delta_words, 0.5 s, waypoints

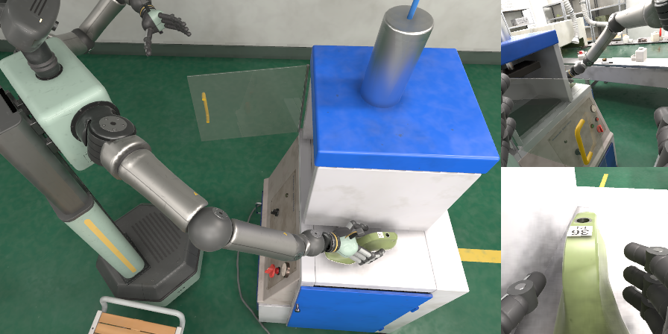R 358 1074 426, 88 44 19, 21 1 -98, 72, tips 0 -46 145, 23 44 147, 0 44 147, -23 44 147. L -301 738 1016, 51 7 -86, -84 27 -47, 126, tips 0 76 145, 23 -74 147, 0 -74 147, -23 -74 147. Camera 1971, -2 83 56, 100 2 0

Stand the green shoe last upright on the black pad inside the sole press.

R right 1 away 1 close 15t500508500i500492500m500492500r500492500 L right 0 tipaway 0
